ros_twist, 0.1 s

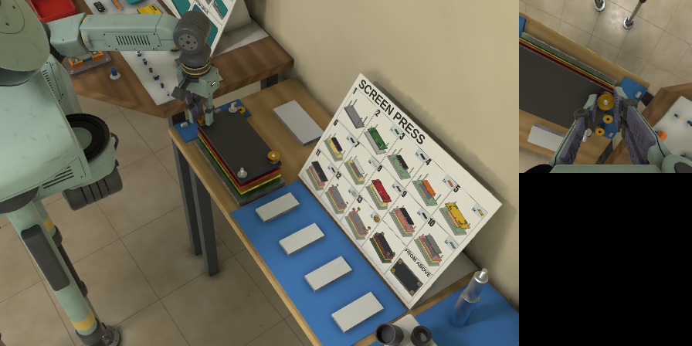R 545 144 105, 0 0 -100, -46 89 0, 25. Camera 154 -799 1099, 32 55 -77, 86 -51 -1

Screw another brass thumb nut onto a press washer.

twist: {linear: {x: 0.004, y: -0.002, z: -0.001}, angular: {x: -0.01, y: -0.01, z: -2.02}}
gripper: {position: 0.014}
